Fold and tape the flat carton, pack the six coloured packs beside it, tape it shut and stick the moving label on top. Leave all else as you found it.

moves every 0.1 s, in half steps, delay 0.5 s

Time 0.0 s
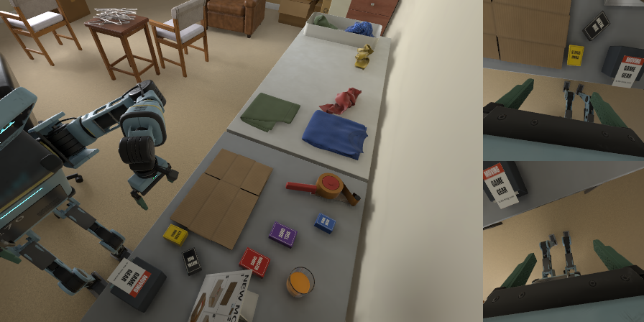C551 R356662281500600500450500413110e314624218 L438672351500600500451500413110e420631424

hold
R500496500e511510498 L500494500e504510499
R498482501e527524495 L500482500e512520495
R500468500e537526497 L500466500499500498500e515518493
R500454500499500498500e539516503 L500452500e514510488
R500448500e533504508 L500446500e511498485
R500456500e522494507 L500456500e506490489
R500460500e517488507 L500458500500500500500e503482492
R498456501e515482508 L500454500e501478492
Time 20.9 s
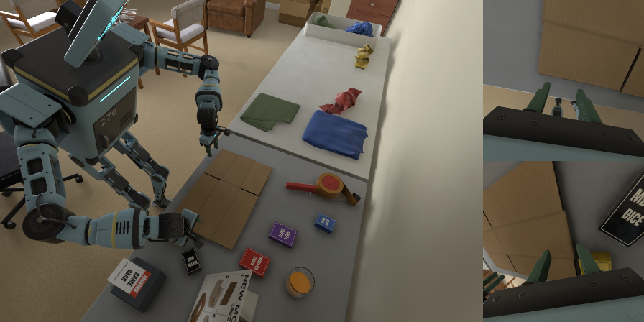C551 R462719343517591537462541417050e377656316 L471722443507600497457501410051e461655519

hold
R500508500 L502506499
R501506502 L502500499
R501502502 L502496499
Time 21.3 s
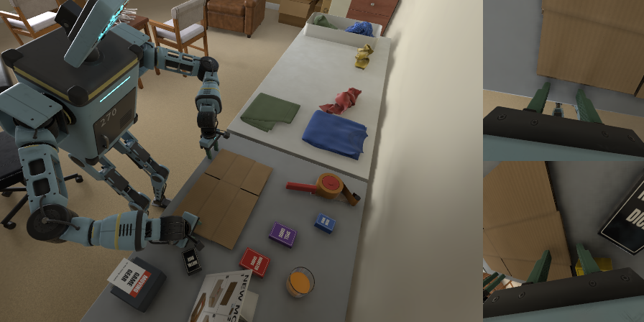C551 R462723344517591537462541417049e377659317 L471727444508600497457501410051e460658520

R500500500 L504490499
L509490495
L515496493
L516500491
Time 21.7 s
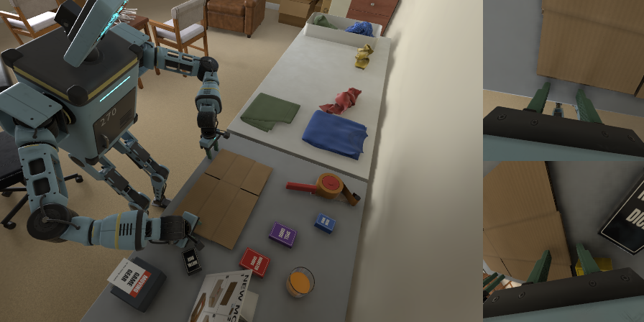C551 R462723344517592537462540417049e377659317 L471727444507600497457501410051e460658520

L515500493
L509506495
L503512497
L500514500
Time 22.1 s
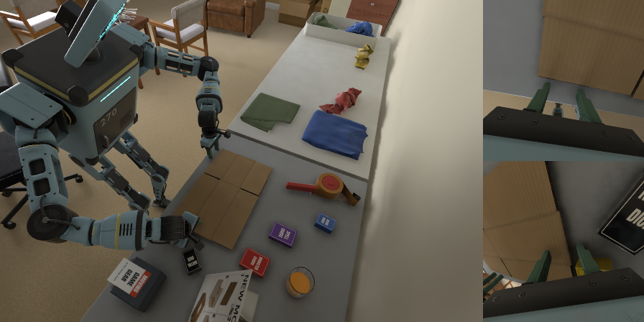C551 R462723344517592537462540417050e377659317 L472726443507600497457501410051e460657520

R501500502 L498516501
R507500508
R509502513 L498516501
R510502518
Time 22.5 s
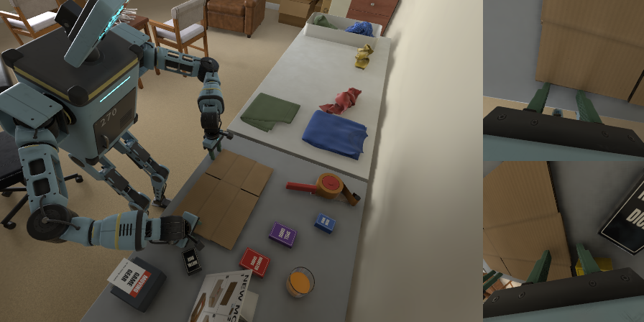C551 R462723344517591537462541417050e377659317 L475727442507600497457501410051e461657518

R510498518502500499497
R508490509513500494500
R503482503526500488496
R501478502534500484500
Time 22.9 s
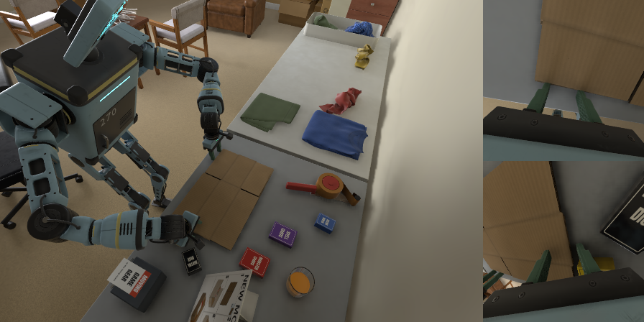C551 R463723345517591537462541417050e377659317 L475727442508600497457501410051e460658518

R501478504534500484495
R501476504534500484500
R502476506534498484492
R504474505532498482500
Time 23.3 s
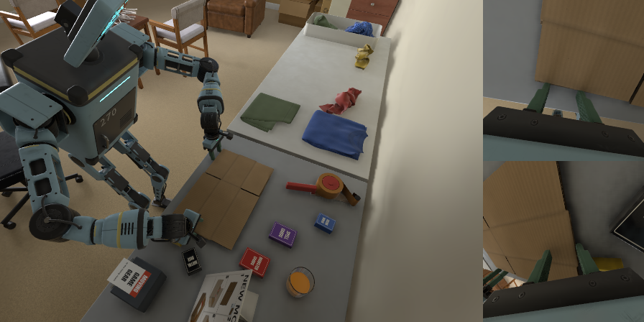C551 R464722346519589542462546420045e378659317 L475727442508600497458501409051e460658518

R505470509531500484489e490512501
R509460513521500490500
R511454519510500496500
R512448524504500499500
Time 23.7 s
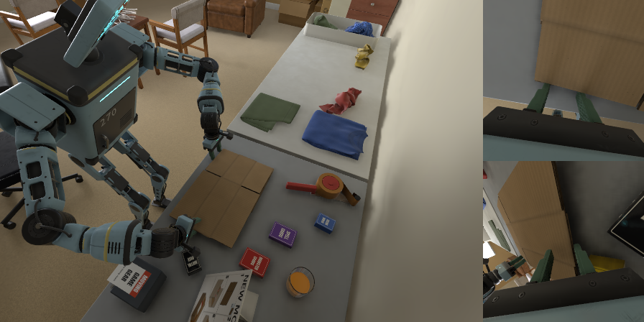C551 R463717346529573562469568434034e372663316 L475727442508600497458501409051e460658518

R511454522 L496512498500502500497
R505482509 L482496489495502491500
R499510496 L468478478489500481496
R496520490 L464470468488500474500
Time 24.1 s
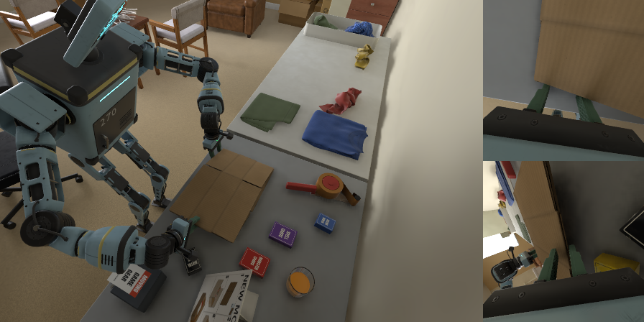C551 R464710348534558574475581447023e370665316 L475727442508600497458501409051e460658518

R496514493 L467474462485500471500e504498483
R498510494 L471484454484500469500
R499506496 L475492450485500468500
R500504497 L474496446484500466500
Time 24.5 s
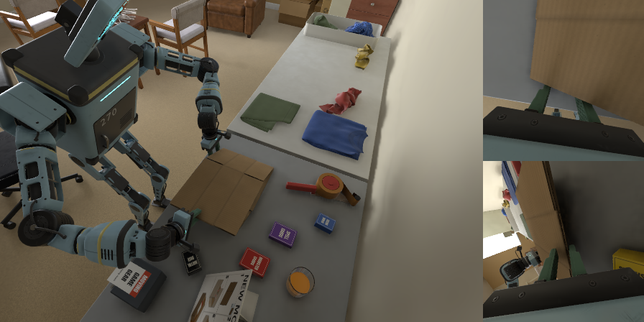C551 R466704351534558574475582448022e370663315 L473726440513599494458500409046e460658518

L474496446484500466500
R497504500 L475496447484500466500
R499504498 L475494447482500468500e487524445
L482496452485500471500e487518451
